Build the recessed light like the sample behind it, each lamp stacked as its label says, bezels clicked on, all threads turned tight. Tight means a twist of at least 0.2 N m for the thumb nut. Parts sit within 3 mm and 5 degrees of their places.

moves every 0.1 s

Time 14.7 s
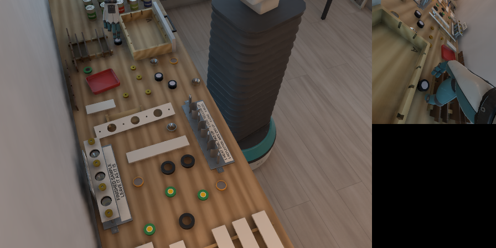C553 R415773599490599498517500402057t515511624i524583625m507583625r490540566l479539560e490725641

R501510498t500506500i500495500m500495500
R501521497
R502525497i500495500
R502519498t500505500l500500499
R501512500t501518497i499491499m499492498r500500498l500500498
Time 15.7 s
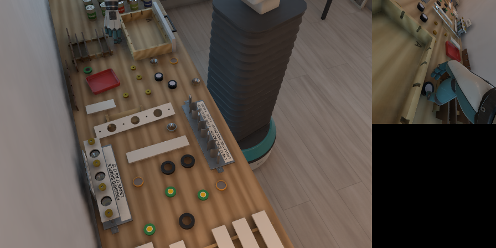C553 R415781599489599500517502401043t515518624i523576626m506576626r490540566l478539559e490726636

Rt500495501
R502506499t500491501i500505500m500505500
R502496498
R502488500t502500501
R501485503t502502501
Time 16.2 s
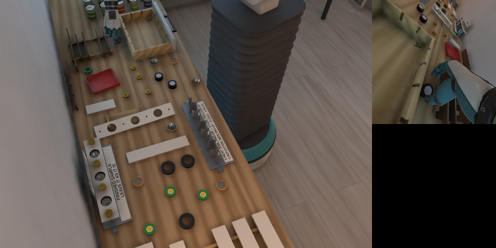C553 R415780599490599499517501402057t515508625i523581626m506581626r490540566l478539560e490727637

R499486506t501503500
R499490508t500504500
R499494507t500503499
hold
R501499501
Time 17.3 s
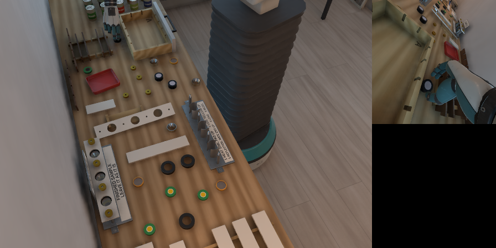C553 R414779603490599498517500402042t515519624i523577626m506576625r490540565l479539559e489725640

R500513502t501516498i500491499m500491498r500500499l500500499
R501513499t500496500i500501499m500501500r500500501l500500501
R501508499i500502500
R503504499t499492501
hold
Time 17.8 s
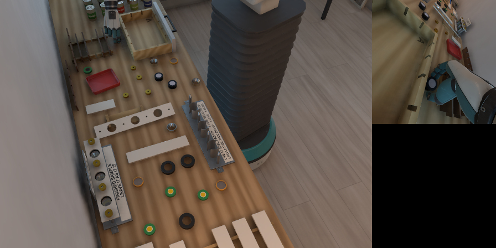C553 R414784603490599498517500402045t515517624i523577625m506577625r490540566l479539560e489725638

Rt500499500
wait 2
Rt500505500i500495500m500495500
hold
Ri500495500
Rt500504500i500495500m500495500
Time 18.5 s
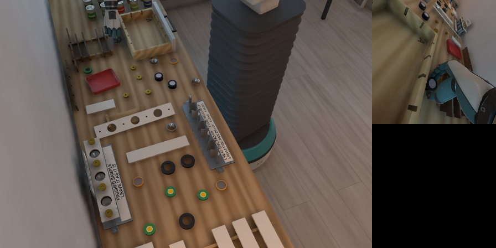C553 R414784603490599498517500402036t515521624i523573626m506572625r490540566l479539560e489725638

Rt500499500i500498500
Ri500500499m500495500
Rt500508499i500496499m500498499r500500499l500500499
Rt502523495i499489498m500493497r500500497l500500498
Rt502528492i499487497m500491496l501500497
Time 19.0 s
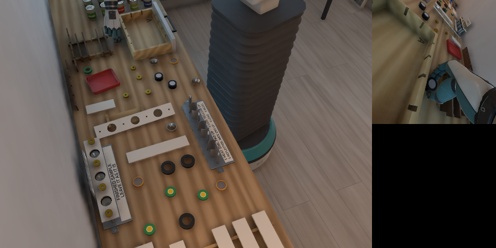C553 R414784603490599498517500402032t515522624i524571625m506569625r490540565l479539559e489725638

Rt502525493m500490496r500500497
R501494499t503526492i498485496m500488496r500500497l501501497
R501486499
R501473500t503527492i498484496r500500497l500500498
R502460500m499487496r500500497l500500498
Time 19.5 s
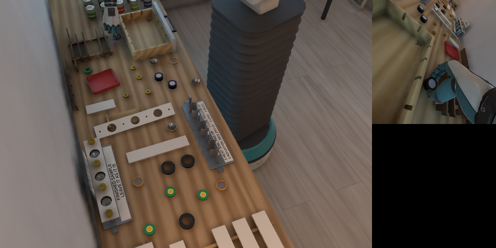C553 R414778603490599498517500402031t515523624i524570625m506569625r491540560l479539555e489725640

R504454499500504500500t503528491l500500498
R508456496500511500500t504532489i497482495m499486495r499501497l500501498
R512467493500517500500t504534487i497481494m500485493l500501498
R514477491500520500500m500485494
R514487491500520500500i498480494r500501499l500501499
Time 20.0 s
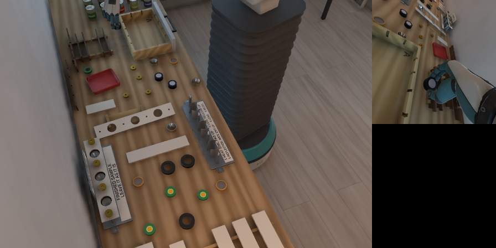C553 R418761601490599501494501400031t515523624i524570625m506568625r490541557l479541552e494723652

R514492491499520500500l500501499
R513495492499520500500
R513497491500521500500r500501499
R513498491500520500500
R513498490500520500500
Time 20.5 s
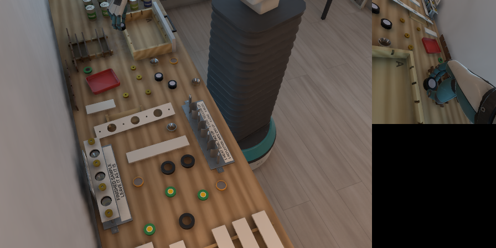C553 R424760597490599504461500408031t515523624i525570625m506568625r490542556l478542551e502727658

R513498491500520500500
R513499491500520500500
R513499492500520500500
R512498492500520500500
R512499491500520500500
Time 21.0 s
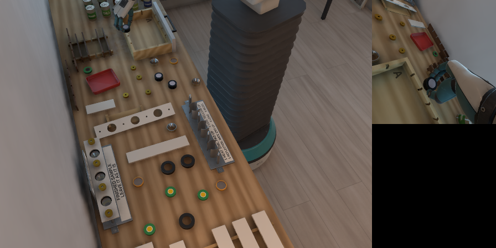C553 R430760593492599507432500427031t515523624i525570625m506568625r490542556l478542551e510736653

R513499491500520500500
R513499491501520500500t505534488r500501500
R513498491501520500500
R512498491500519500500
R511498492500518500500
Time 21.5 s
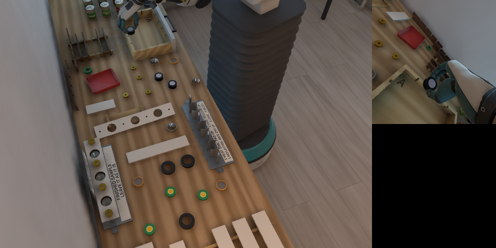C553 R436760589495600508411500454031t515523624i525570625m506568625r490543556l478542551e519746636

R509499494501515500500
R506498496501510500500
R504499498500505500500
R502499499500502500500
hold
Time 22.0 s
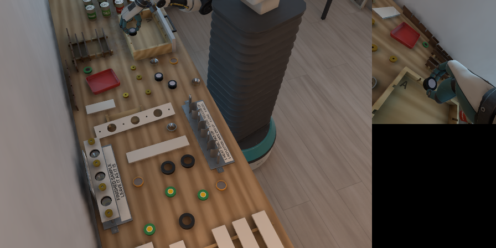C553 R438760588496599509406500466031t515523624i525570625m506568625r490543556l478542551e524748627

R501498499
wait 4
R500499499
hold
hold
hold
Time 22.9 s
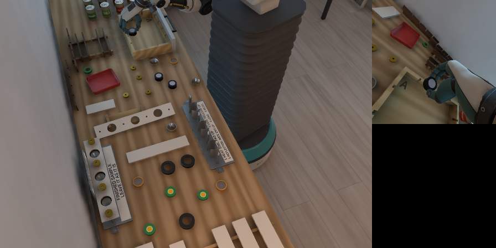C553 R438760588496599510406500466031t515523624i525570625m506568625r490543556l478542551e524748626

Ri496479494 B500502500
B500506500
R502498498 B501514500
B501522500
B502529500
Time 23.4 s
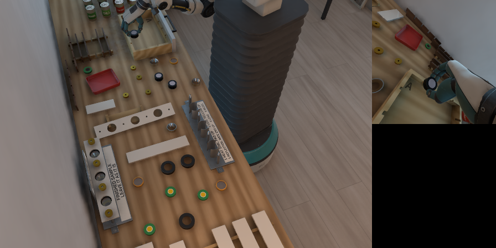C553 R441760582497600509406500466031t516523624i523571626m506568625r490543556l478542551e527749621

B502536500
B502543500
B502549499
B503553499
B504559500
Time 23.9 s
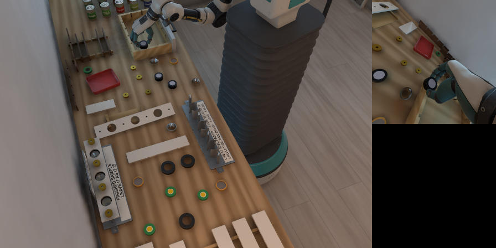C553 R454760562496599509406500466031t516523624i523571626m506568625r490543556l478542551e539749602

B504564500
B503567500
B503571499
B504573500
B504574500
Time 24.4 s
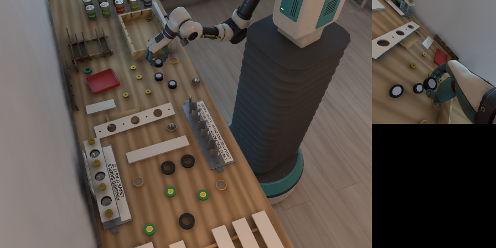C553 R473760531496599509406500466031t516523624i523571626m506568625r490543556l478542551e557749572

Rt503534488i498479493m500486495 B504576500
R500499500 B504576499
B504575499
B504573500
B504571500
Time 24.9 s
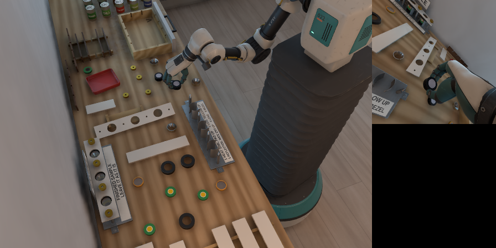C553 R494760498496599509406500466031t515523624i523570625m506568625r490543556l478542551e578748540

B504567500
B503563499
B503560499
B503555500
B503549500
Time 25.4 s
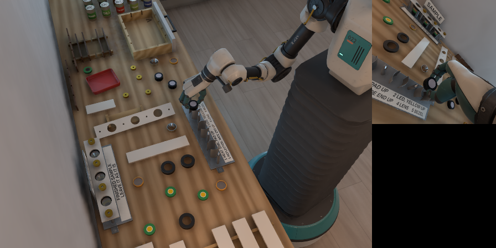C553 R510760472496599510406500466031t515523624i523570625m506568625r490543556l478542551e595748512

B502542500
B502535500
B501528500
B501522500
B501514500
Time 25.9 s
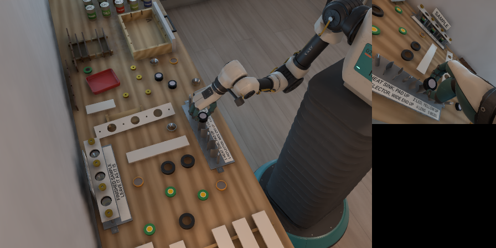C553 R518760458496599510406500466031t515523624i523570625m506568625r490543556l478542551e604748498

B501507500
hold
hold
Rt502534488
hold
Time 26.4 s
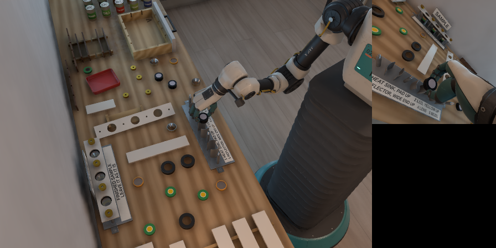C553 R518760458497599509406500466031t514523624i523570625m506568625r490543556l478542551e605748496

hold
hold
hold
hold
R502503499
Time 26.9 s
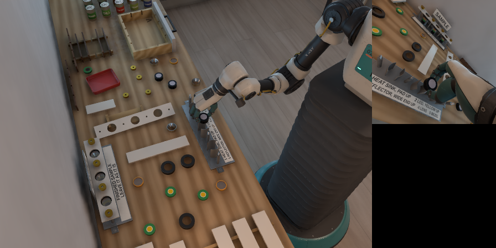C553 R519760458496599509406500466031t514523624i523570625m506568625r490543556l478542551e605748496

R503507498
R503510498
R501508499t505534488
R501505500
hold
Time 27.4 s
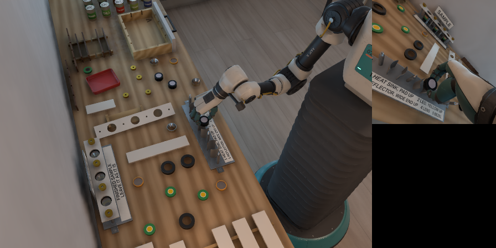C553 R519764457497599510406500466031t514523624i523570625m506568625r490543556l478542551e607749495

hold
hold
R500498499
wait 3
R501503499500499500500
R501507499
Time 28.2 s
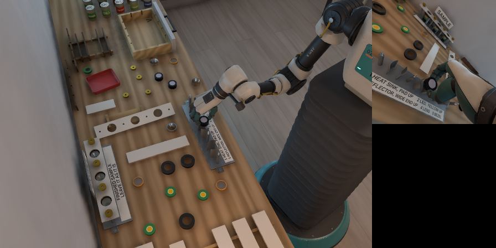C553 R519765457496599509406500466031t514523624i523570625m506568625r490543556l478542551e607749496

R501511500
R501509500
R501506499
hold
hold
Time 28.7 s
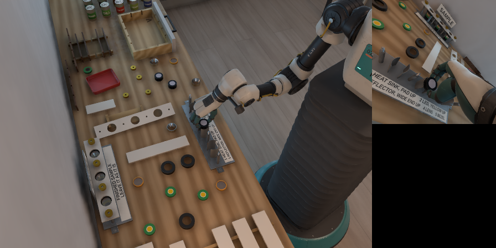C553 R519769457497599510406500465031t514523624i523570625m506568625r490543556l478542551e609750496

hold
R501508499
R501518499
R501526499t506534488i497479493
R501525499
R501520499
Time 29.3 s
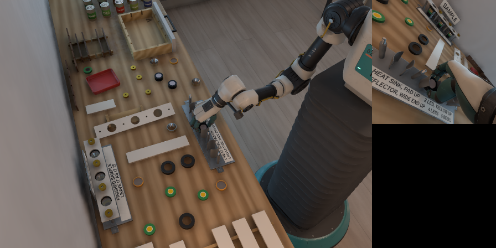C553 R519778457497599509406500465031t515523624i523570625m506568625r490543556l478542551e612750496

R501512499
R501505499
hold
hold
Rt503526492i499484495m500490496
Rt501509498i500494499m500496499
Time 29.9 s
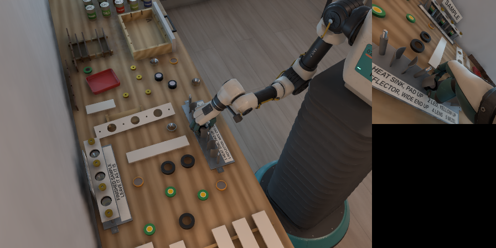C553 R519781457497599509406500465031t515523624i523570625m505568625r490543556l478542551e613750496

Rt500499500i500501500m500501500
Rt500497500i499503500m500503500
Rt500496500i499505500m500505500
Rt501486500i500515500m500515500r500498503l500500503
Rt501488500i501511500m501513500r500499503l500499503
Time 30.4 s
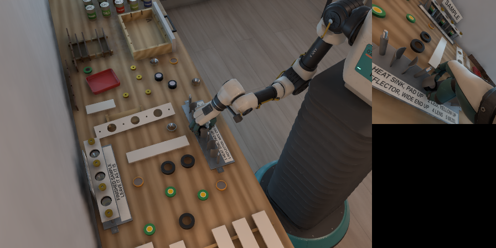C553 R519781457497600509406500465045t514517624i522577626m505575625r490543557l478542552e613750496

Rt501493500i501506500m501508500r500498507l501498506
hold
Rt500501500r499500506l500500503
R501499499r499500505l500500502
R501492499r500500505l500500502
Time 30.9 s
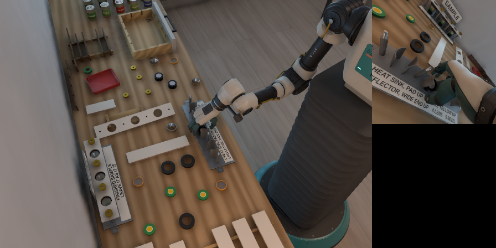C553 R519781457496599509406500465059t515510624i523583626m506583625r490541564l478540558e613750496

R500483499r500499505
R499468500r500499502
R498457503500501500500r500500499
R492455514500504500500r500500498
R484461527501507500500r500500498
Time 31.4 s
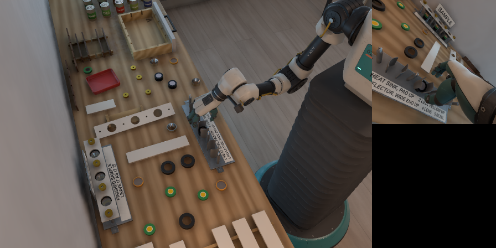C553 R518766459497600509406500467058t515510624i523583626m506583625r490540567l478540559e607749498

R476474539501509500500
R472487545500511500500
R471497548500512500500
R471498548500513500500
R471498548500513500500
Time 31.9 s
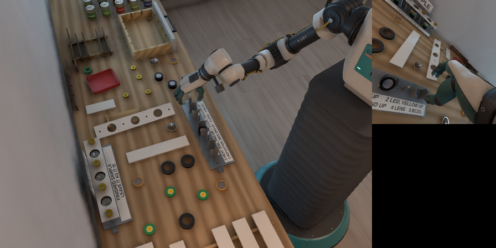C553 R504760481499599510401500485058t515510624i523583626m506583625r490540567l478540559e593737522

R471498547500513501500
R471498547500512501500
R471498547500512500500
R471498547501512500500
R471498547501512501500
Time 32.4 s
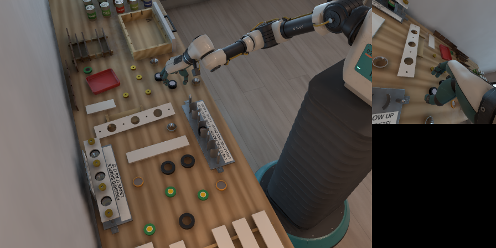C553 R490760505501599510400501507058t515510624i523583626m506583625r490540567l478540559e585724535

R470498548501513501500
R470498548500513501500
R471502547500512500500
R472506545501512500500
R478517536501510500500
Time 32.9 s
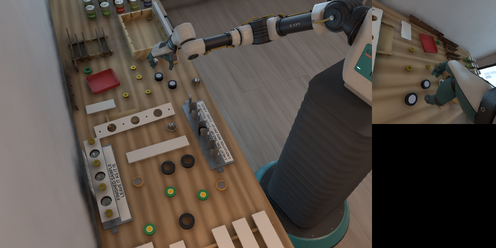C553 R474761529503599509404501528058t515510624i523583626m506583625r490540567l478540559e577719531

R485527524501507501500
R494528512
R499520503
R501510499
R502504498
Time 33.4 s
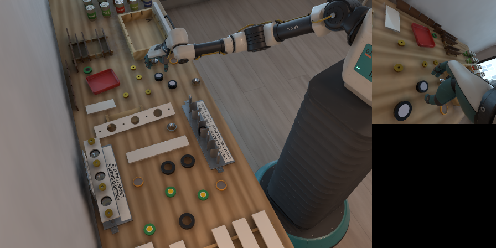C553 R470772536504599510406500534058t515510624i523583626m506583625r490540567l478540559e573721523

hold
hold
hold
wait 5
R503509499t500505500i500495500m500495500
R504520499
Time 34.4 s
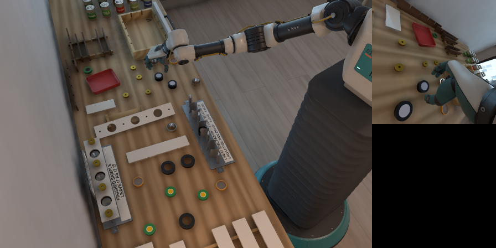C553 R470774536503599510406500534057t515510624i523583626m506583625r490540567l478540559e573721522

R504525499t500505500i500495500m500495500
R501519500i500499500m500498500
R501513500t500514498i500493499m500493498r500501498l501500499
R501508499t500505499i500496499m500497499r500500499l500499500
Rt501516497i499491499m500492498r500500497l500500498
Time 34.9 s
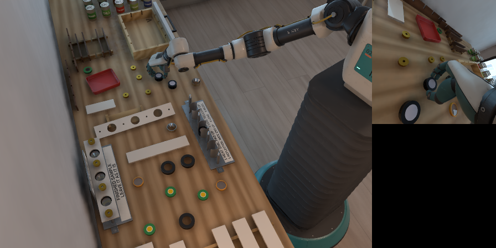C553 R471784536503599510406500534037t515522623i523574625m506574624r490540565l479539559e572723518

Rt500494501i500503500m500503501r500500501l500500501
Rt500492501i500504501
Rt499491501i501505500m500505501
Rt500496501i500502501m500502501
Rt500506500i500495500m500495500
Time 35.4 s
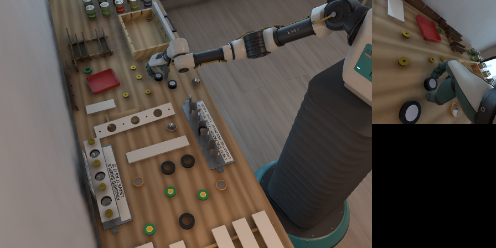C553 R470784536503599510406500534048t515515624i524578625m506578625r490540566l478539560e572723517

Rt500507500i500495500m500495500
Rt500506500i500494500m500494500
Rt500504500i500494500m500495500
Rt500501500m500495500
Rt500506499i500497499m500497499
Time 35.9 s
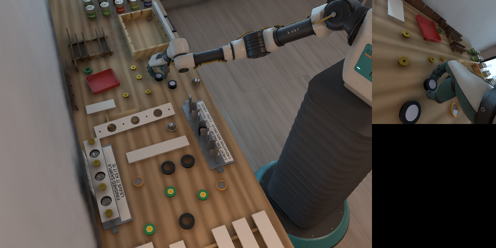C553 R471784536503599510406500534035t515520625i524571626m506570626r490540566l478539560e572723517

R502498500t502520495i499492498m500492497r500500497l500500498
Rt503533489i498486496m499487495l501500497
R502493500t504536487i498483495m499485494r500500497
R502485499t503535487i498481494m499483493r500500497l501501498
R502470499r500500497l501500498
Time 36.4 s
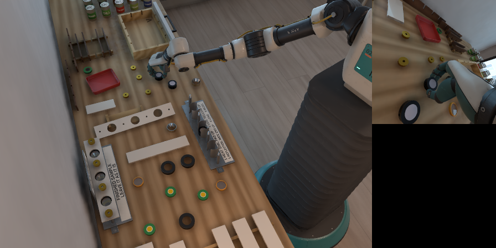C553 R471782536503599510406500534031t516524624i524571625m505570625r490540563l479540557e573723519

R502456499i498481495l500500498
R507448493500497500500r500500497l500500498
R516451480500493500500
R526463466500488500500r500501497l500501498
R533479456499484499500
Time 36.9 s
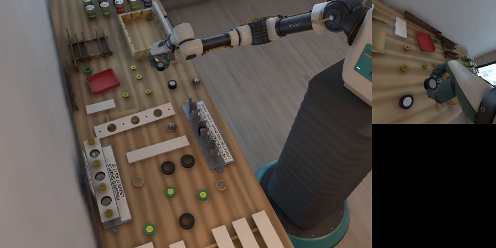C553 R476761529502599511403499526031t515524624i525570626m505570625r490540559l479540554e579718534

R537492451499482499500
R537498449499482499500r500501498l500501498
R538500448500482499500
R536499449500482500500
R537499448499481500500r499501499
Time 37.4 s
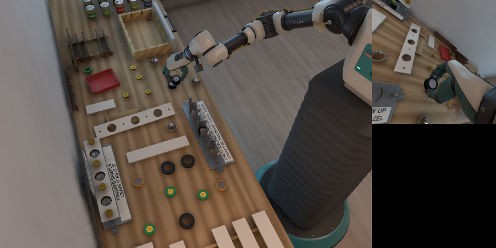C553 R493760505499599511400500495031t515524624i525570626m505570625r490542556l478542551e588718543

R537499449499481499500
R536500451499482499500
R533502454500484500500
R525506464500488500500
R514510478500493500500
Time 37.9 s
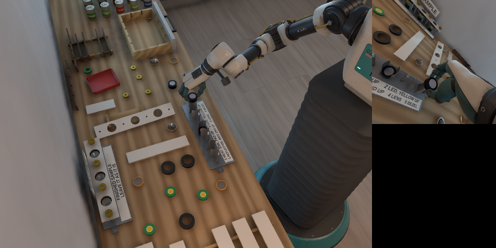C553 R510761483496599510405500468031t515524624i525570626m505570625r489542556l478542551e596731535

R505510491500497499500
R502506498
hold
hold
hold
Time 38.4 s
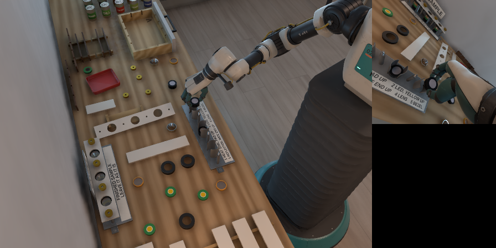C553 R511764481497599510406500465031t515524624i525570626m505570625r489542556l478542551e598733532

hold
hold
R499499498
hold
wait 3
Rt502534488i497481494m501483494r500501500
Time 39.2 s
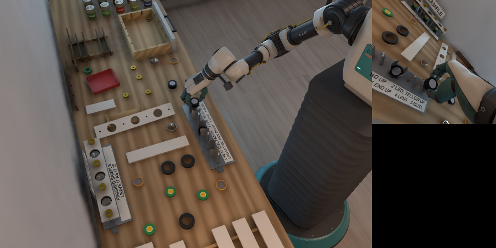C553 R511764480497599510406500465031t515524624i525570626m505570625r489542556l478542551e598734531

hold
hold
R501503499
R502508499
R502511499
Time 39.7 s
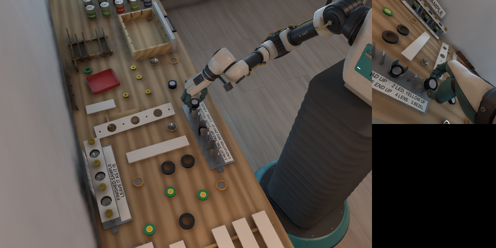C553 R511766480497599510406501465031t514524624i525570625m507570625r490543556l478542551e598735531

R501510499
R501515499t504534487
R500521499
R501526499
R501526499
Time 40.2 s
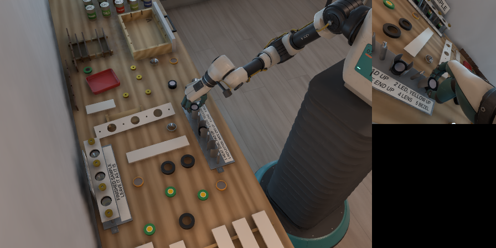C553 R511775480497599510406500465031t514524624i525570625m507570625r490543556l478542551e602739527

R501519499t506534487
R501512499
hold
hold
hold
